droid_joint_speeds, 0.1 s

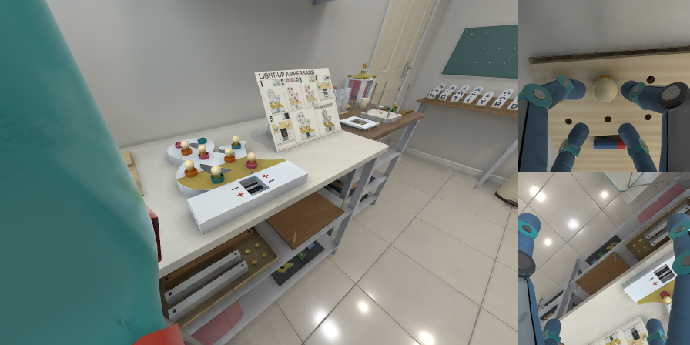R joints 99 16 -53 88 98 -109 5, 351 48 383, 0 0 -100, 0 100 0, 126, tips 0 -73 123, 72 0 123, 0 72 123, -72 0 123. L joints -52 54 53 62 -107 81 -30, -94 808 83, 0 4 -100, 78 63 2, 45, tips 0 29 123, 30 0 123, 0 -29 123, -29 0 123. Torso joints 526. Base. Head 52 34. Camera 131 70 318, 51 65 -57, 78 -62 0

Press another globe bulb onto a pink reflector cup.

[0.01, -0.01, -0.01, -0.03, 0.00, 0.00, -0.01, 0.00, 0.000, 0.000, 0.000, 0.000, 0.000, 0.000, 0.000, 0.000, 0.000, 0.000, 0.000, 0.000, 0.02, 0.01, -0.01, -0.03, 0.00, 0.00, -0.01, 0.65, 0.000, 0.000, 0.000, 0.000, 0.000, 0.000, 0.000, 0.000, 0.000, 0.000, 0.000, 0.000, 0.000, 0.000, 0.000, 0.00, 0.00, 0.00]
